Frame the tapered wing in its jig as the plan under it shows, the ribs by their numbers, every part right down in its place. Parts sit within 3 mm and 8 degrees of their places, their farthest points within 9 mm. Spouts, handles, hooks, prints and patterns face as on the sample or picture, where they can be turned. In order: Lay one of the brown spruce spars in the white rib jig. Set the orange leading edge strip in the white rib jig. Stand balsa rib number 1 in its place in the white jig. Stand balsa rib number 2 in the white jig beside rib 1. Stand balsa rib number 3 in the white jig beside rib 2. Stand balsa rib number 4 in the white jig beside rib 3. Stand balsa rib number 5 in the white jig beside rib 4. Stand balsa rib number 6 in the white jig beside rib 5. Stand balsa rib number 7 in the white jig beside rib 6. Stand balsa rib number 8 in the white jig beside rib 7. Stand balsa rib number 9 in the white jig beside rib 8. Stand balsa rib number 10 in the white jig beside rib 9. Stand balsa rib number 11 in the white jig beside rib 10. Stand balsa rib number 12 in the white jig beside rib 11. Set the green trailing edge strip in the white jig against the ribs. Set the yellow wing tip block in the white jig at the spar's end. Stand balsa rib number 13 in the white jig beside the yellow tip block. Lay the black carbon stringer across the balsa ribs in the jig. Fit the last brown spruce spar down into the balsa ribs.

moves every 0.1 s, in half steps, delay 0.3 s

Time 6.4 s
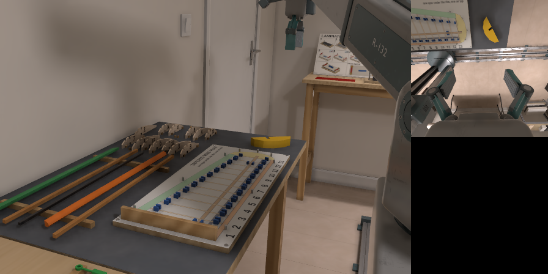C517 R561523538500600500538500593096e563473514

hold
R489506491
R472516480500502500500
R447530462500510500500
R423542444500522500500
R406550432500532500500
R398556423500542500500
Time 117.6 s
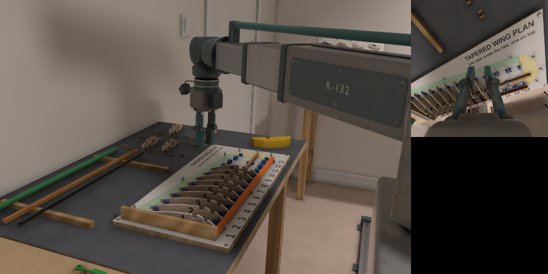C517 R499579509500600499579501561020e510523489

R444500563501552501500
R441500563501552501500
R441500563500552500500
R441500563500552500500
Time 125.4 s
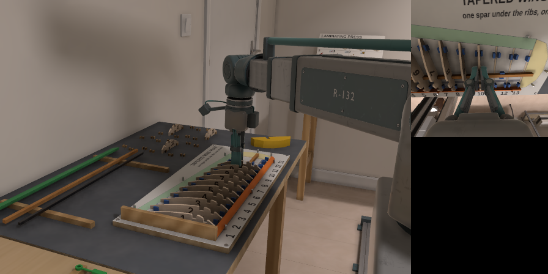C517 R522589496500600499537501593003e531531473

R500508500500500500507
hold
hold
R500494500
R500476500
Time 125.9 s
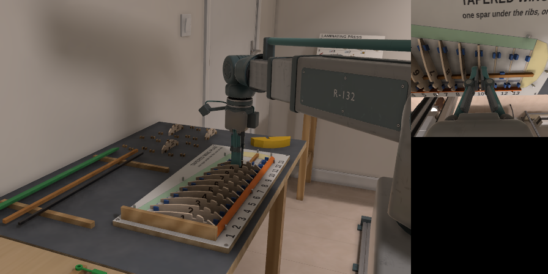C517 R522590496500600499537501593012e531531473

R497456506500502500507
R485444534500508500500
R471444565500518500500
R457460588500532500500
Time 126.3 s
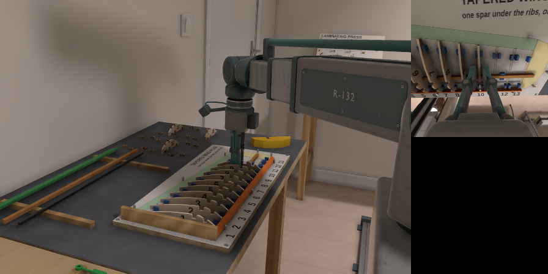C517 R522588496500600499537501593013e531529473

R453476598500542500500
R453490598500550500500
R453496598500552500500
R455500597500552500500
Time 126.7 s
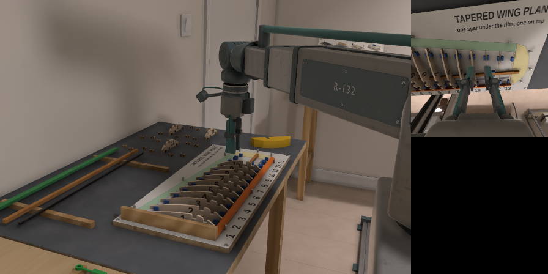C517 R518580505500600499547501588020e526523484

R455500597500552500500
R455500597500552500500
R455500597500552500500
R455500597501554499500
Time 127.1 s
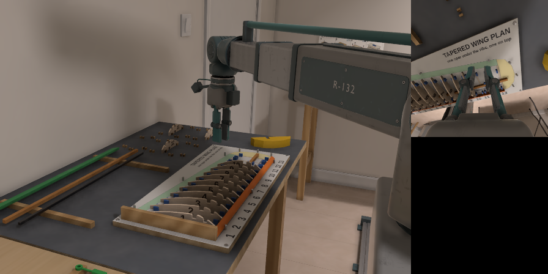C517 R510579521500600499570501572020e519523500

R453500595503554500500
R453500595503552500500
R453500595501552501500
R455500597500552500500
